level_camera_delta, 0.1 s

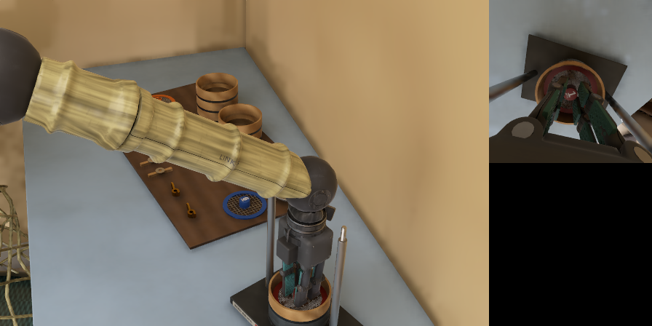R 97 855 819, 0 100 1, 60 1 -80, 20. Base. Camera 942, 0 58 81, 100 0 0

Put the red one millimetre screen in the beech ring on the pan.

R500502499500500500513
